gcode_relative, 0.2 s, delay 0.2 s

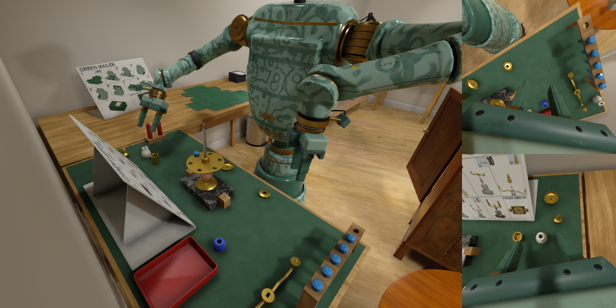R 503 -349 133, 57 15 -81, 25 -97 0, 68. L 391 283 209, 1 -3 -100, 66 75 -1, 38. Base. Camera 830 487 546, -59 -60 -54, -73 69 3

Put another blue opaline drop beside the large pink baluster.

T2 G91 G1 X-2.6 Y46.0 Z-11.9 A0.4 B0.1 C3.0 S37.7
